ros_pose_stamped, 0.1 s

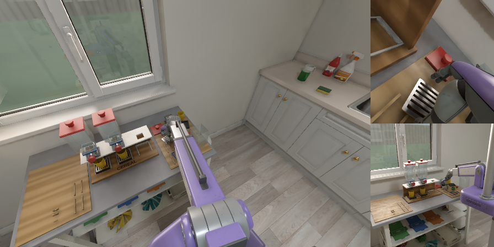R 673 -172 30, -12 -2 -99, 99 11 -13, 86, tips 15 -3 122, 24 97 121, 6 98 123, -8 31 78, -18 32 70. Base. Camera 23 123 874, 58 -41 -71, -58 -82 0
pose: {position: {x: 0.6730, y: -0.1725, z: 0.0303}, orientation: {x: -0.666, y: -0.744, z: 0.048, w: 0.041}}
gripper: {position: 0.0859}
thumb: {thumb_x: 0.0151, thumb_y: -0.0033, thumb_z: 0.1222}
index: {index_x: 0.0240, index_y: 0.0973, index_z: 0.1211}
middle: {middle_x: 0.0064, middle_y: 0.0979, middle_z: 0.1229}
ring: {ring_x: -0.0083, ring_y: 0.0310, ring_z: 0.0779}
little: {little_x: -0.0183, little_y: 0.0325, little_z: 0.0705}
base: {forward: 0.0000, left: 0.0000, turn_left: 0.000}

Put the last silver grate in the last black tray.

pose: {position: {x: 0.6726, y: -0.1719, z: 0.0282}, orientation: {x: -0.665, y: -0.744, z: 0.047, w: 0.040}}
thumb: {thumb_x: 0.0152, thumb_y: -0.0033, thumb_z: 0.1223}
index: {index_x: 0.0239, index_y: 0.0975, index_z: 0.1210}
middle: {middle_x: 0.0063, middle_y: 0.0985, middle_z: 0.1229}
ring: {ring_x: -0.0083, ring_y: 0.0314, ring_z: 0.0774}
little: {little_x: -0.0179, little_y: 0.0322, little_z: 0.0707}
base: {forward: 0.0000, left: 0.0001, turn_left: 0.000}
